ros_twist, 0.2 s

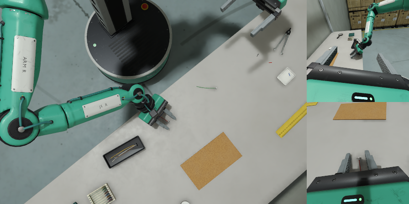R 598 -193 18, 77 22 -60, 27 -96 -1, 38. L 496 129 325, 4 -98 -20, -96 1 -27, 110. Camera 591 -264 1005, -9 7 -99, 63 78 0

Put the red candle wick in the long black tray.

right_twist: {linear: {x: 0.000, y: 0.000, z: 0.000}, angular: {x: 0.00, y: 0.00, z: 0.00}}
right_gripper: {position: 0.011}
left_twist: {linear: {x: 0.000, y: 0.000, z: 0.000}, angular: {x: 0.00, y: 0.00, z: 0.00}}
left_gripper: {position: 0.110}
